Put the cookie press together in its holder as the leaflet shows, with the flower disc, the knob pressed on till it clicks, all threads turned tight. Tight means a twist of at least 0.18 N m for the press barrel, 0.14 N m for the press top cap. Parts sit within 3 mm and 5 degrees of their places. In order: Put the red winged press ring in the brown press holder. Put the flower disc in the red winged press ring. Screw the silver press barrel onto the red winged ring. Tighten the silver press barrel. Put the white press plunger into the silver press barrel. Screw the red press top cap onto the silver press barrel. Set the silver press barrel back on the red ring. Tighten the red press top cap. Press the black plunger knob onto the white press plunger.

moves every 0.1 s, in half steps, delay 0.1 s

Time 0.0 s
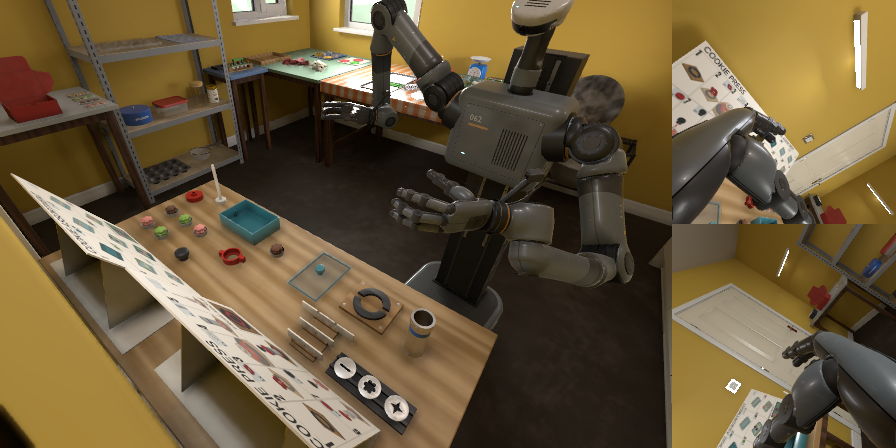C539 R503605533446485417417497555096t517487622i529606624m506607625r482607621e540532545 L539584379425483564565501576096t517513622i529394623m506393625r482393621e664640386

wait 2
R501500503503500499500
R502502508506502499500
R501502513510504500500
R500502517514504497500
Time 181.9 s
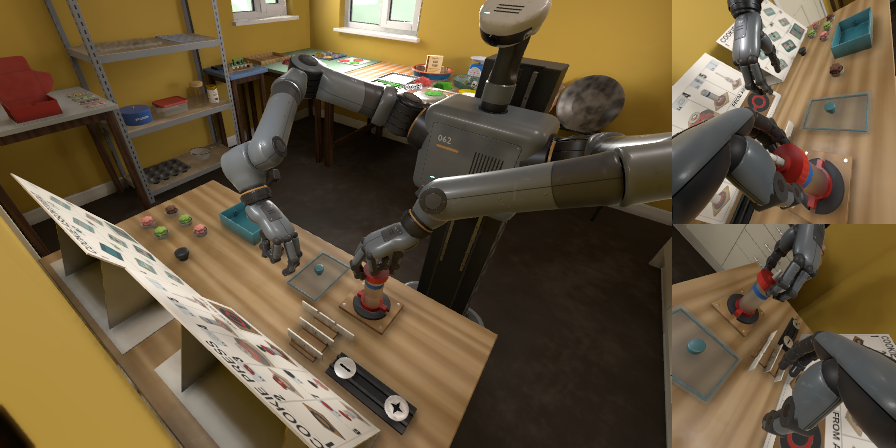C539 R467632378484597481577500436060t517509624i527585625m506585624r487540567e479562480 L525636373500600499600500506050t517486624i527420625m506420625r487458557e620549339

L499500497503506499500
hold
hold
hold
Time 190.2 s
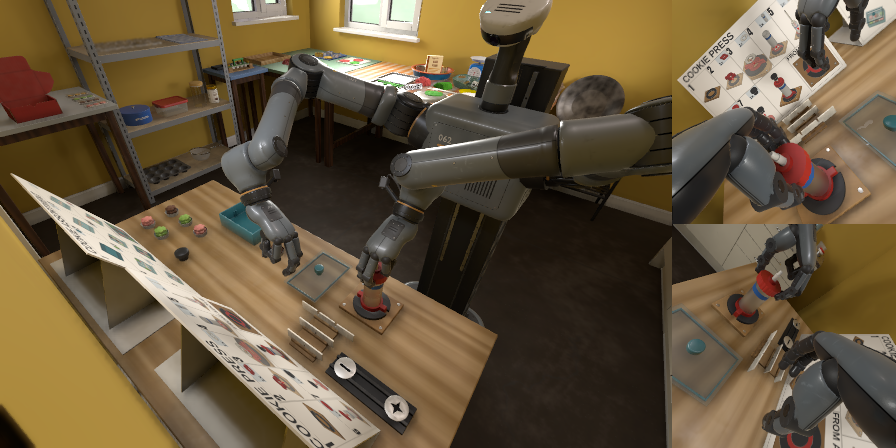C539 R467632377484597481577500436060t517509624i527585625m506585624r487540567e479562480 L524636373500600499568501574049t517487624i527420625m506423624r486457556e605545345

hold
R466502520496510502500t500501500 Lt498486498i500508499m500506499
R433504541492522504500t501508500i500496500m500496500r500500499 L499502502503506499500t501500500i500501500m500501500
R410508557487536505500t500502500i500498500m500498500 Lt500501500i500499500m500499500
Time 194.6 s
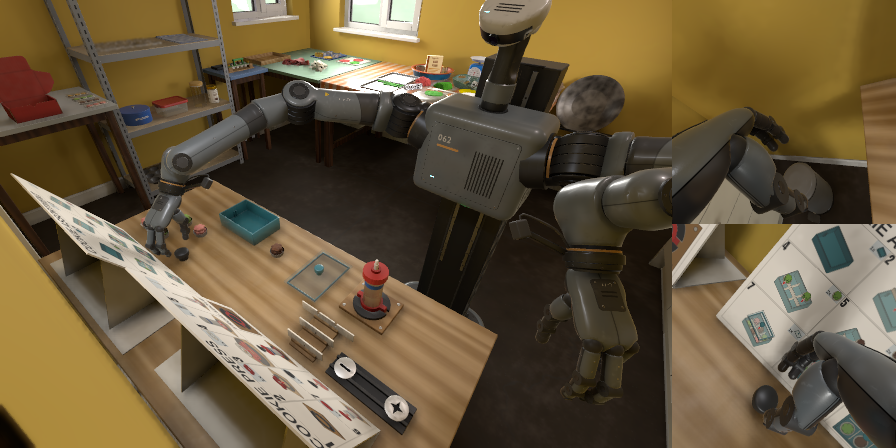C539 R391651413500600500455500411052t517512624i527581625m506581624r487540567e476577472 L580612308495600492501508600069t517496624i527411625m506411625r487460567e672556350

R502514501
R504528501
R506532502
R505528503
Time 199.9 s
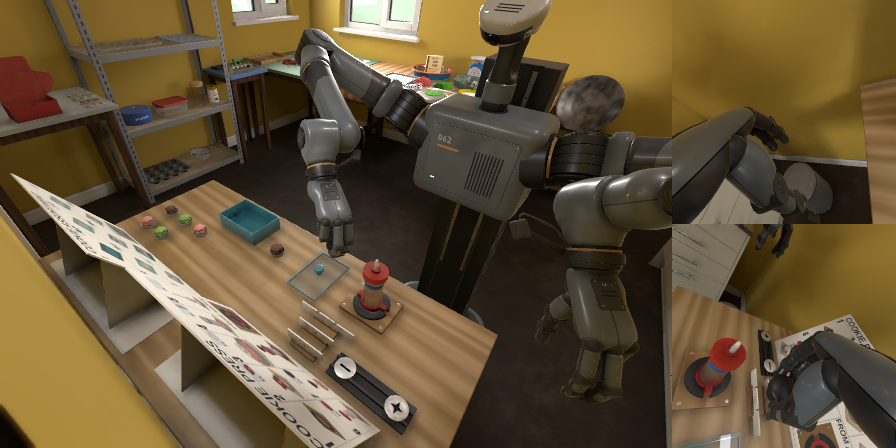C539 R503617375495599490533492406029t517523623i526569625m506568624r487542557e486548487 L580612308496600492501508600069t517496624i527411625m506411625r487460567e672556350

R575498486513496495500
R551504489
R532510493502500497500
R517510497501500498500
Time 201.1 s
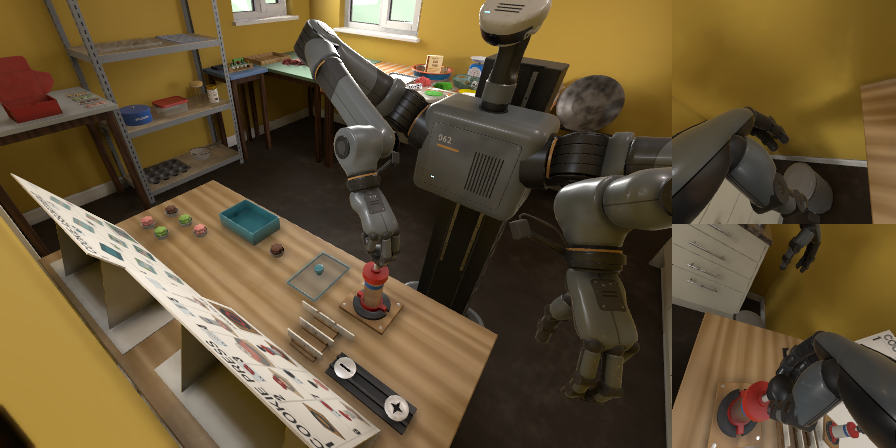C539 R523619371500600500537500407029t517523623i526569625m506568624r487542557e488543474 L580612308495600492501508600069t517496624i527411625m506411625r487460567e672556350

R500506500
R500506500
hold
hold
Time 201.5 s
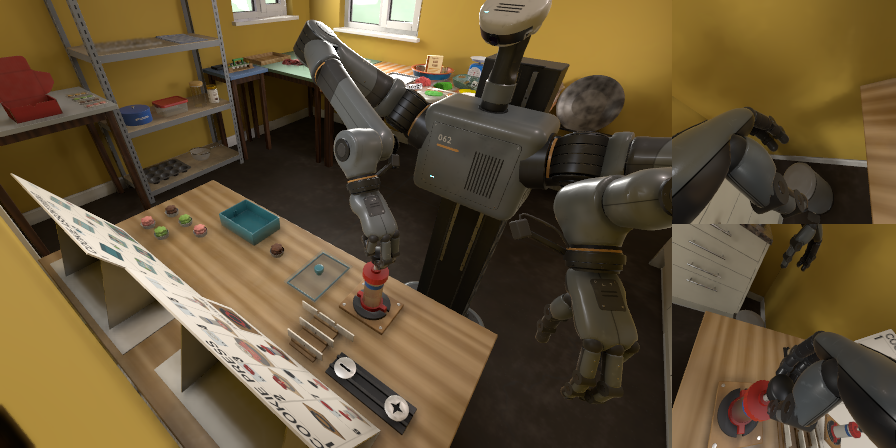C539 R523620371500600500537500407029t517523623i526569625m506568624r487542557e488543473 L580612308495600492501508600069t517496624i527411625m506411625r487460567e672556350

hold
R499506502t504536487i498480494m500484494r500501500
R501510503t505539484i498478492m500482492
R502512501t505541483i498476492m500480492r500501499
R500512500
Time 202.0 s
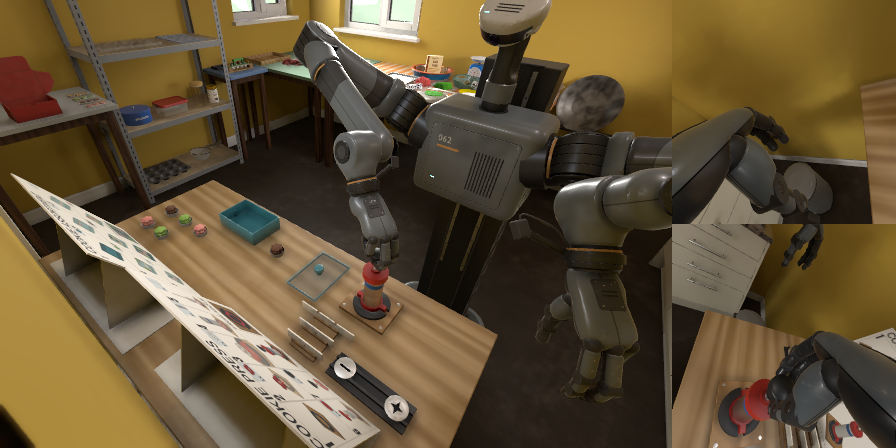C539 R523622371500600500537500407029t517524623i526569625m506568624r486543557e487543473 L580612308495600492501508600069t517496624i527411625m506411625r487460567e672556350

R499512502
R501518503 L500500500
R499522502
R499524502e501498491
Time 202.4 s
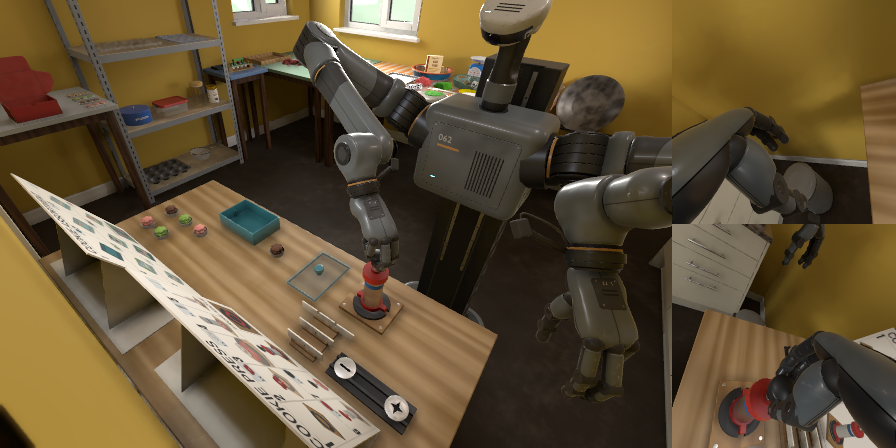C539 R523623371500600499537500407028t516523623i525568624m506568624r486543556e487544473 L581612309495600492501508600069t517496624i527411625m506411625r487460567e672556350

hold
R499522502
hold
hold
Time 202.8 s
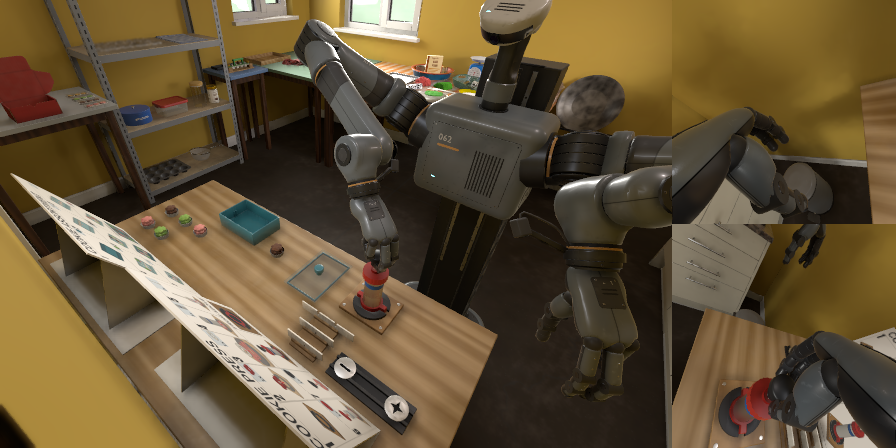C539 R523623371499600500537500407028t516524623i525568624m506567624r486543556e488543472 L581612309495600492501508600069t517496624i527411625m506411625r487460567e672556350

Rt505532485i498478492m500483493
hold
Rt503526490i498482494m500486495
R501502503t501510497i499493498m500494498
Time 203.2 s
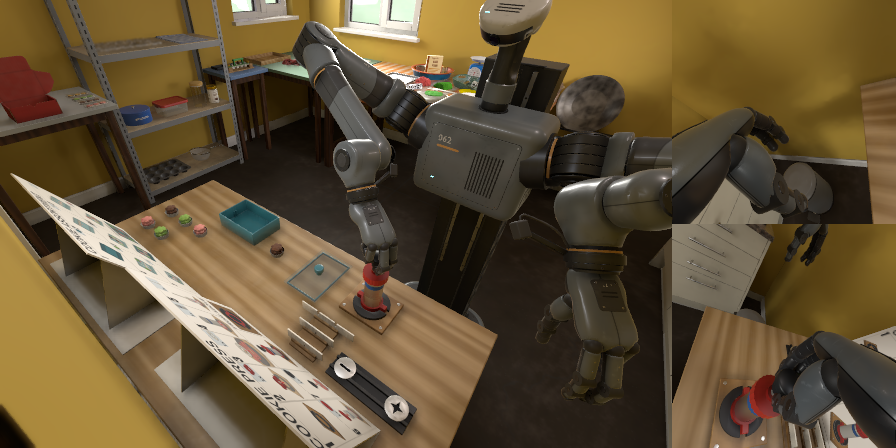C539 R523626371500600500537500407016t517532621i525566624m506563623r486543556e487544472 L581612308495600492501508600069t517496624i527411625m506411625r487460567e672556350

R500502500502502501500t500500499i500500499m500500499
Rt500500499i500501500m500501500
Rt500500499i500501500m500502500
Rt500499500i500502500m500502500
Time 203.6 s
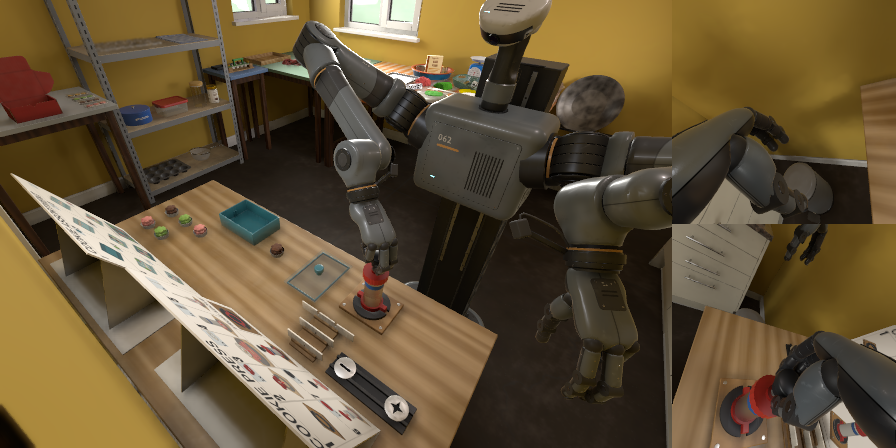C539 R523626371500600500536500407020t516529621i525567624m506564623r486543556e487543472 L580612308495600492501508600069t517496624i527411625m506411625r487460567e672556350

R500498500t500496501i500505500m500506500r500499501
R501492498t500488502i501511500m500513501r500499505
R502486497500498500500t501485502r500499505
R499480497t501489501i500505500m500507501r500499505
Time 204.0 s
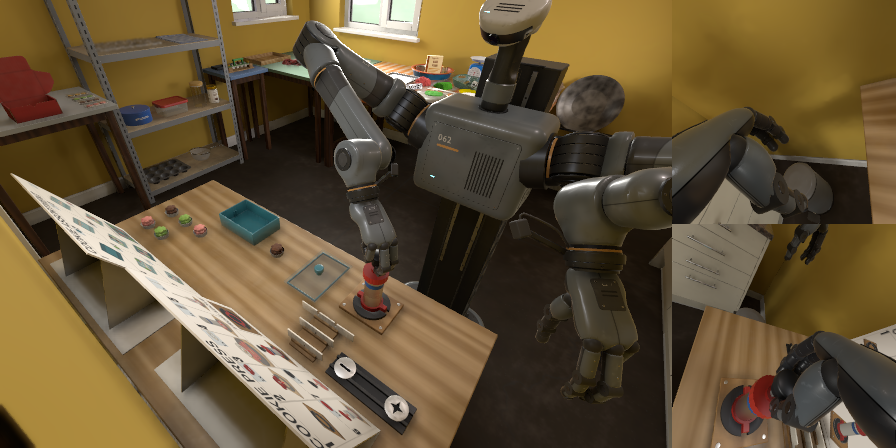C539 R523625371500600500536500407032t516524622i526573624m506571623r487542558e487543472 L580612308495600492501508600069t517496624i527411625m506411625r487460567e672556350

R499476497t500496501r500499505
R500482500t500501500r500499505
R500492500r500499504
Rt500501500
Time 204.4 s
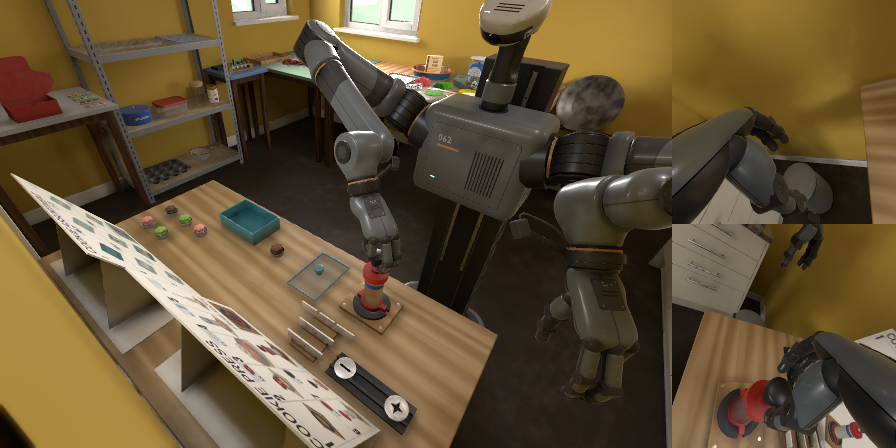C539 R523621371500600500537500407048t517514624i526578624m506578624r487541565e488543473 L580612308495600492501508600069t517496624i527411625m506411625r487460567e672556350

hold
Rt500502500i500499500m500498500
R501502503t500508500i499493500m500493500
R501502506t500512500i499489500m500489500
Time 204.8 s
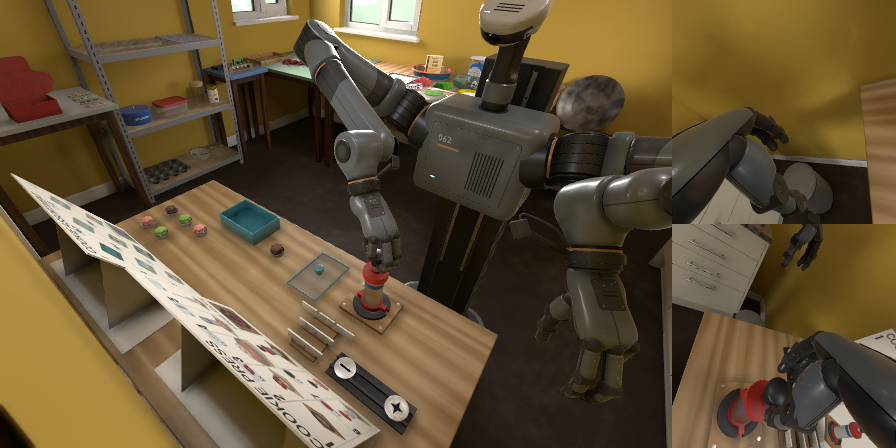C539 R523621371500600500537500407045t517516624i526577624m506577624r487540567e488543473 L580612308495600492501508600069t517496624i527411625m506411625r487460567e672556350

Rt500511500i499489500m500489500
Rt500504500i500496500m500496500
Rt501513497i500496499m500497498r500500499
Rt503529490i499490497m500490495r500500497
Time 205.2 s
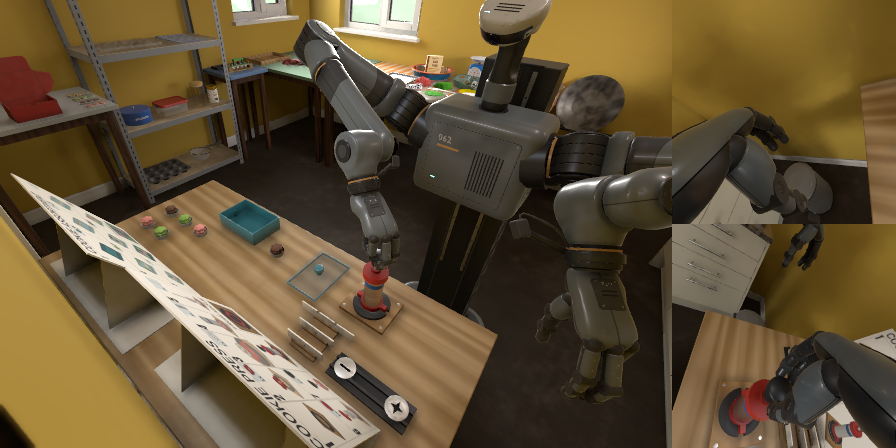C539 R523621371500600500537500407031t517522624i526570625m506569625r487540567e488543473 L580612308495600492501508600069t517496624i527411625m506411625r487460567e672556350

Rt505540482i499482494m500483492
Rt505537484i498480494r500500497
Rt505538483i498476492m500479491r500500497
Rr500500497
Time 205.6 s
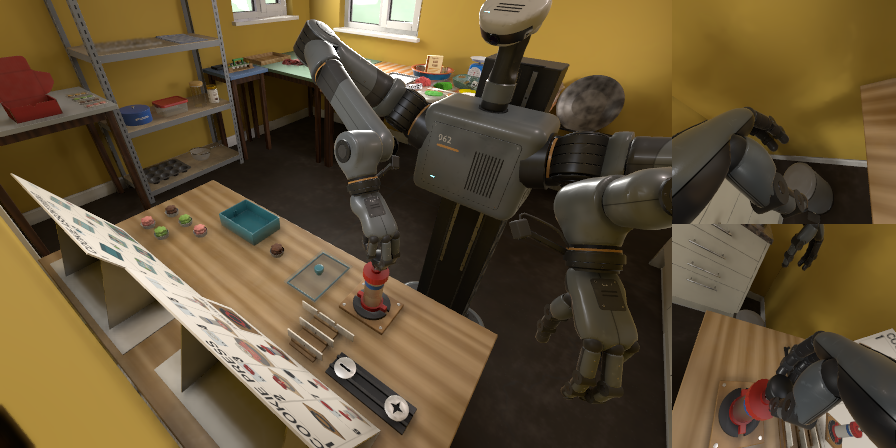C539 R523621371500600500537500407027t517527623i526571625m506570624r487540563e488543473 L580612308495600492501508600069t517496624i527411625m506411625r487460567e672556350

R500504500m500479492r500500497
R500508500
R502512501i498477493r500501497
R502516501
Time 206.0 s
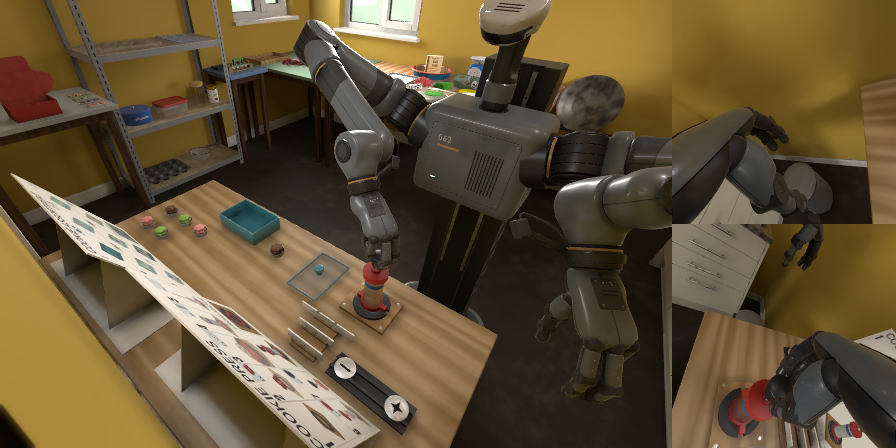C539 R523621371500600499537500407027t516526623i526570624m506569624r487540560e488543473 L581612309495600492501508600069t517496624i527411625m506411625r487460567e672556350

R499520502
R499524502i498478493r500501498
R499524502
R499524502
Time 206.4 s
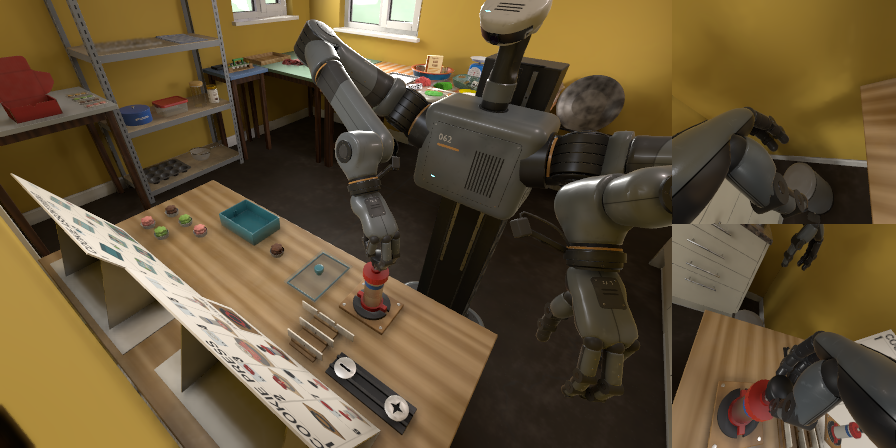C539 R523621371499600499537499407027t516526623i526570624m506568624r487542557e487543473 L581612309495600492501508600069t517496624i527411625m506411625r487460567e672556350

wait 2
R499512502
R499502502
R497490501
R499480502e507492507
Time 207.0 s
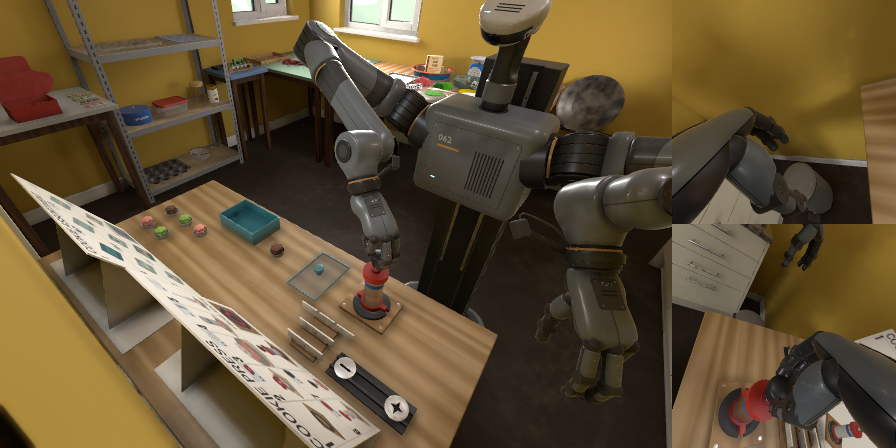C539 R523621371500600500537500407027t516526623i526570624m506568624r487542556e487543473 L580613308495600492501508600069t517496624i527411625m506411625r487460567e672556350

R501472503
R503474502
R502484501
hold
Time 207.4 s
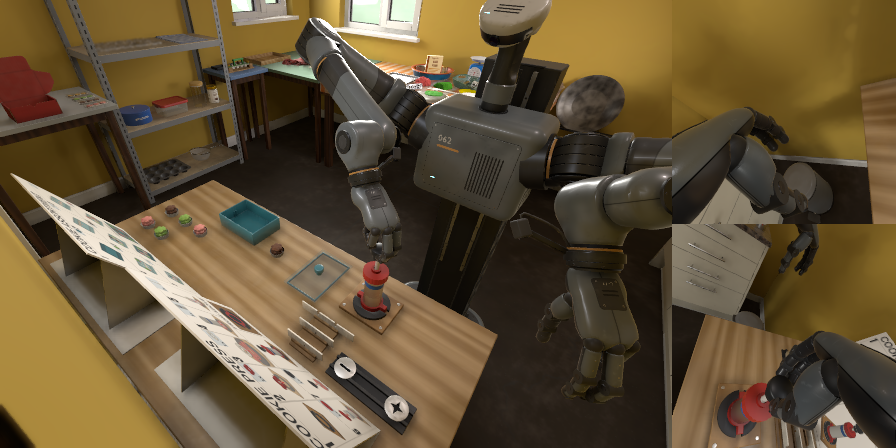C539 R523616372500600500537500407027t516526623i526569624m506568624r486542556e488542475 L581612308495600492501508600069t517496624i527411625m506411625r487460567e672556350

hold
hold
R500510500
R500522500
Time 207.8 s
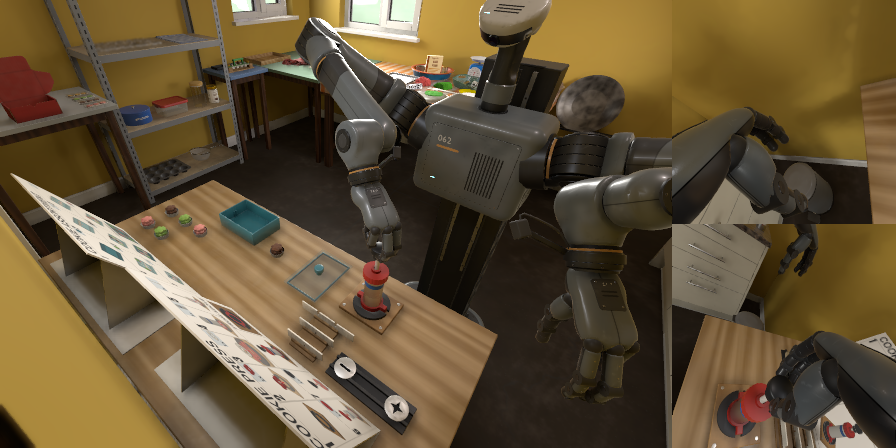C539 R523616371500600500537500407027t516526623i526569624m506568624r486542556e489542475 L580612308495600492501508600069t517496624i527411625m506411625r487460567e672556350

R500528500
R500526500
R500516500
hold
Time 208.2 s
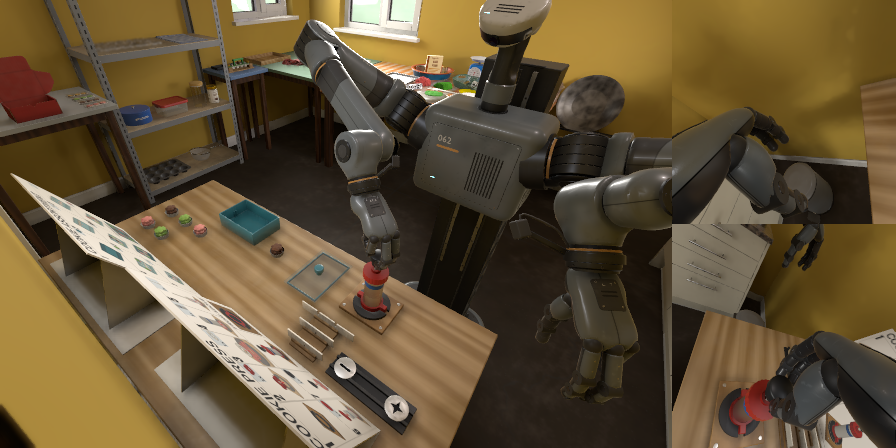C539 R523621371500600500537500407027t516526623i526569624m506568624r486542556e488543473 L580612308495600492501508600069t517496624i527411625m506411625r487460567e672556350

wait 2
Rt504531488i499484495m500485494
R499502502500502500500t501511498i500494499m500495499
Rt500499500i500501500m500501500
Rt500499500m500501500
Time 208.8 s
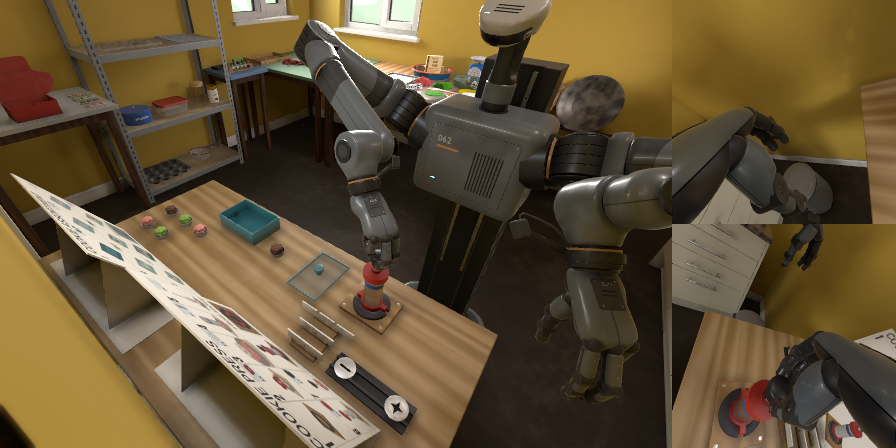C539 R523621371500600500536500407028t516525623i526570624m506569624r486542556e488543473 L580612308495600492501508600069t517496624i527411625m506411625r487460567e672556350

Rt500499500i500502500m500502500
Rt500499500i500502500m500502500
Rt500494500i501506500m500506500r500499502
R500500500t501488500i501511500m500512500r500499505
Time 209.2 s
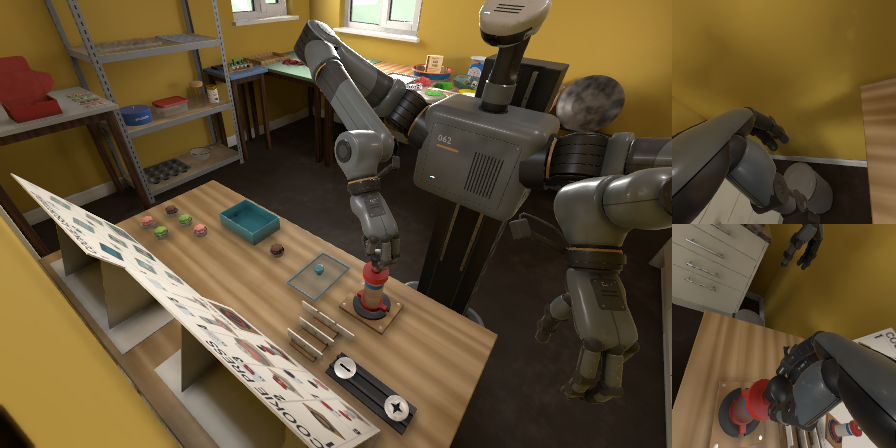C539 R523621371500600500536500407033t516522624i526572625m506571624r486542556e488543474 L580612308495600492501508600069t517496624i527411625m506411625r487460567e672556350

Rt501485500i501515500m500515500r500498507
R500494500500502500500t501486500i501515500m500514500r500499506
R500470500i501508500m500508500r500500505
R493446503499500502500t500496500i500502500r500500503e508486523
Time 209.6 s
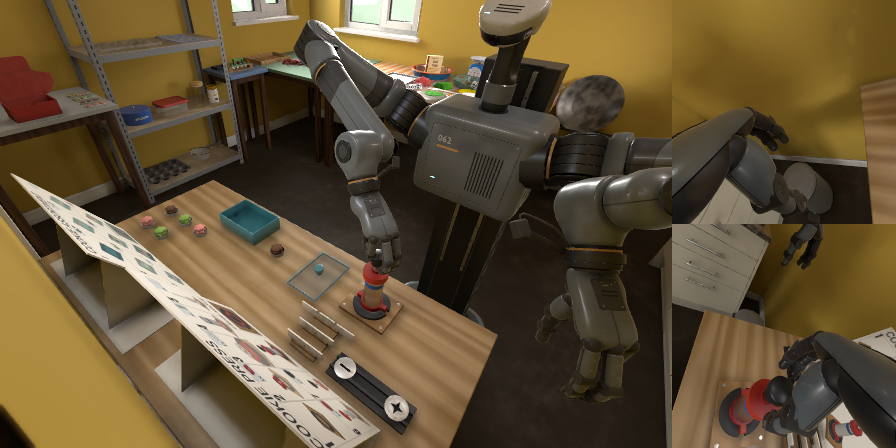C539 R523621371500600500536500407063t517507624i527588625m506587625r487540563e488543474 L580612308495600492501508600069t517496624i527411625m506411625r487460567e672556350

R464438521485498507500r500500502
R431440540474498513500
R407454557473498515500
R397466560478498514500
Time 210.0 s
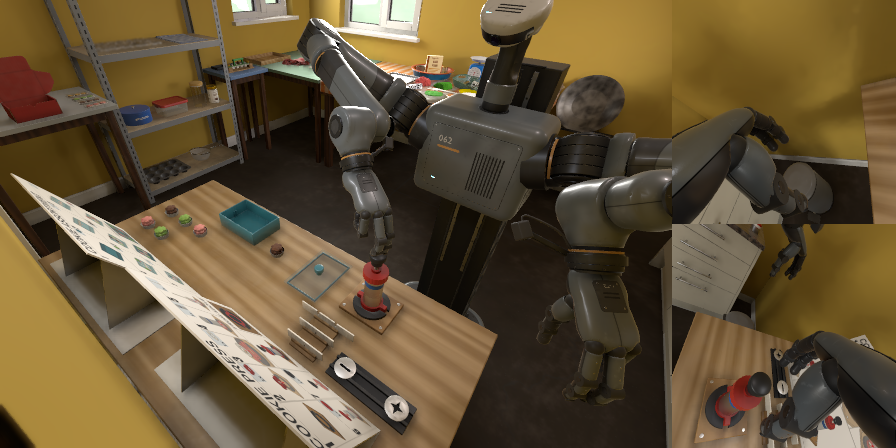C539 R515609375494599490536492407070t517503624i528590625m506590625r487540566e488544488 L581613308495600492501508600069t517496624i527411625m506411625r487460567e672556350

R406480554486498513500
R423490544492498512500
R444500532495500507500
R462508523
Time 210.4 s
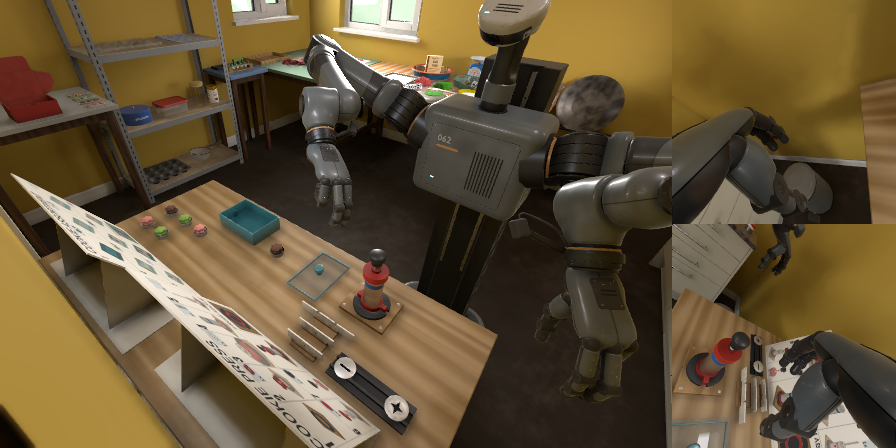C539 R495604387485596477538484409070t517503624i528590625m506590625r487540566e491555508 L580612309495600492501508600069t517496624i527411625m506411625r487460567e672556350

R479508512
hold
hold
hold
